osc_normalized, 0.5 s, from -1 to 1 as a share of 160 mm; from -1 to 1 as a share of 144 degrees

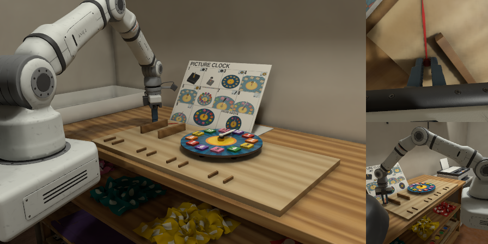R 715 47 833, 0 0 -100, -79 -61 0, 13. Base. Camera -443 -612 1201, 88 40 -27, 41 -91 -3

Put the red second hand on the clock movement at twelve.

[-0.078, -0.144, 0.474, 0.000, -0.001, 0.017, 0.89, 0.000, 0.000, 0.000]
